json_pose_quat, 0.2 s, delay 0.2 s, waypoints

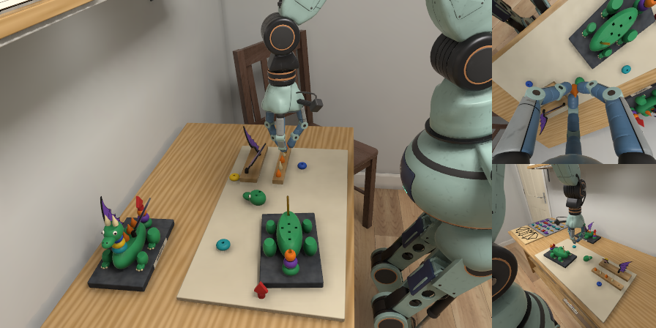R 361 116 205, -2 4 -100, 88 47 0, 11, tips 0 -13 146, 12 7 146, -12 5 146. Base. Camera 243 934 684, 22 -81 -54, -98 -20 -8
{"arm": {"position": [0.361, 0.116, 0.205], "rotation": [0.017, -0.515, -0.857, -0.013], "gripper": 0.011, "thumb": [0.000, -0.013, 0.146], "index": [0.012, 0.007, 0.146], "middle": [-0.012, 0.005, 0.146]}, "base": [0.000, 0.000, 0.000]}

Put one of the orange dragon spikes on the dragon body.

{"arm": {"position": [0.343, 0.221, 0.172], "rotation": [0.025, -0.339, -0.940, -0.026], "gripper": 0.000, "thumb": [0.000, -0.005, 0.143], "index": [0.005, 0.002, 0.142], "middle": [-0.002, -0.001, 0.140]}, "base": [-0.001, 0.000, 0.000]}
